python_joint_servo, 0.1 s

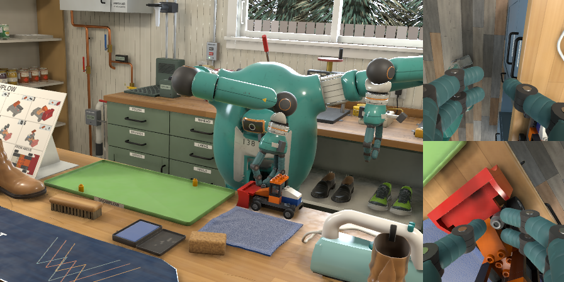R joints 107 26 -83 95 90 -91 -36, 416 24 68, 14 -18 -97, -58 78 -23, 14, tips 0 -16 146, 12 15 146, -12 15 146. L joints 106 89 -83 113 -70 89 25, 401 314 172, 0 0 -100, 94 -35 0, 18, tips 0 18 146, 12 -18 147, -12 -16 147. Torso joints 478. Base. Camera 1728 71 541, -95 -15 -26, -17 99 4
right.servo_j([1.861, 0.457, -1.444, 1.663, 1.572, -1.594, -0.626])
right.gripper.move(0.014)
right.move_thumb(0.000, -0.016, 0.146)
right.move_index(0.012, 0.015, 0.146)
right.move_middle(-0.012, 0.015, 0.146)
left.servo_j([1.855, 1.559, -1.452, 1.972, -1.230, 1.562, 0.444])
left.gripper.move(0.018)
left.move_thumb(0.000, 0.018, 0.146)
left.move_index(0.012, -0.018, 0.147)
left.move_middle(-0.012, -0.016, 0.147)
torso.move(0.478)
base.move(0.000, 0.000, 0.000)

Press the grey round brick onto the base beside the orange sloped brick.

right.servo_j([1.855, 0.489, -1.403, 1.661, 1.612, -1.591, -0.660])
right.gripper.move(0.007)
right.move_thumb(0.000, -0.011, 0.146)
right.move_index(0.012, 0.011, 0.147)
right.move_middle(-0.012, 0.011, 0.147)
left.servo_j([1.854, 1.558, -1.452, 1.971, -1.230, 1.562, 0.443])
left.gripper.move(0.019)
left.move_middle(-0.012, -0.017, 0.146)
